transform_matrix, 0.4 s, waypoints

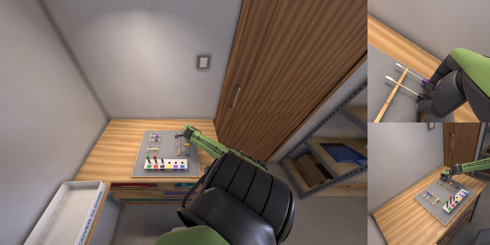R 469 -544 48, 15 -13 -98, 60 -77 20, 10, tips 15 29 124, 15 65 125, 7 44 74, -10 40 66. Base. Head -51 44. Camera 102 -64 759, 45 -56 -69, -78 -63 0
matrix: 0.782 0.604 0.155 0.469 0.622 -0.772 -0.130 -0.544 0.041 0.197 -0.979 0.048; gripper: 0.010; thumb: 0.015 0.029 0.124; index: 0.015 0.065 0.125; middle: 0.007 0.044 0.074; ring: -0.010 0.040 0.066
base: 0.000 0.000 0.000
head: -0.888 0.768

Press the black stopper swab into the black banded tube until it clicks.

matrix: 0.781 0.606 0.149 0.468 0.623 -0.772 -0.127 -0.544 0.038 0.192 -0.981 0.041; thumb: 0.015 0.030 0.124; index: 0.015 0.064 0.125
